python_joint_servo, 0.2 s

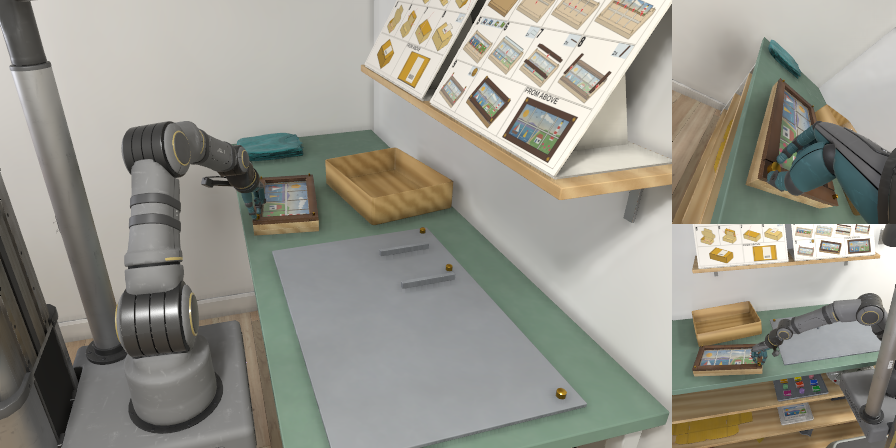R joints -85 32 -18 89 3 22 11, 250 533 60, 2 4 -100, 50 86 5, 6, tips 12 27 104, 13 55 106, 6 37 60. Torso joints 437. Base. Camera 183 -681 631, 20 87 -45, 97 -24 -3
arm.servo_j([-1.478, 0.552, -0.308, 1.548, 0.045, 0.381, 0.194])
arm.gripper.move(0.006)
arm.move_thumb(0.012, 0.027, 0.104)
arm.move_index(0.013, 0.055, 0.106)
arm.move_middle(0.006, 0.037, 0.060)
torso.move(0.437)
base.move(0.000, 0.000, 0.000)

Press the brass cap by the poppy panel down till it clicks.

arm.servo_j([-1.481, 0.543, -0.311, 1.535, 0.042, 0.404, 0.196])
arm.gripper.move(0.000)
arm.move_thumb(0.012, 0.032, 0.104)
arm.move_index(0.013, 0.049, 0.106)
arm.move_middle(0.006, 0.037, 0.062)
